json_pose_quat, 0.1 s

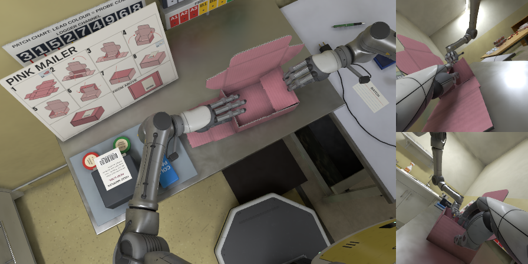R 532 -127 68, 2 68 -73, 1 73 68, 23, tips 15 28 135, 24 68 133, 6 66 130, -11 73 131. L 528 120 -14, -1 -55 -84, -2 84 -55, 39, tips 30 -105 101, 29 -155 105, 5 -166 110, -20 -156 105. Base. Camera 260 298 975, 26 -10 -96, -37 -93 0
{"right": {"position": [0.532, -0.127, 0.068], "rotation": [0.008, 0.008, 0.930, 0.368], "gripper": 0.023, "thumb": [0.015, 0.028, 0.135], "index": [0.024, 0.068, 0.133], "middle": [0.006, 0.066, 0.130], "ring": [-0.011, 0.073, 0.131]}, "left": {"position": [0.528, 0.120, -0.014], "rotation": [0.008, 0.006, -0.958, 0.285], "gripper": 0.039, "thumb": [0.030, -0.105, 0.101], "index": [0.029, -0.155, 0.105], "middle": [0.005, -0.166, 0.110], "ring": [-0.020, -0.156, 0.105]}, "base": [0.000, 0.000, 0.000]}

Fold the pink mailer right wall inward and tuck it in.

{"right": {"position": [0.533, -0.116, 0.054], "rotation": [0.004, 0.009, 0.961, 0.277], "gripper": 0.029, "index": [0.024, 0.070, 0.133], "middle": [0.006, 0.075, 0.138], "ring": [-0.011, 0.074, 0.131]}, "left": {"position": [0.528, 0.123, -0.027], "rotation": [0.017, 0.010, -0.963, 0.268], "gripper": 0.036, "thumb": [0.030, -0.105, 0.100], "index": [0.033, -0.147, 0.112], "ring": [-0.023, -0.146, 0.117]}}
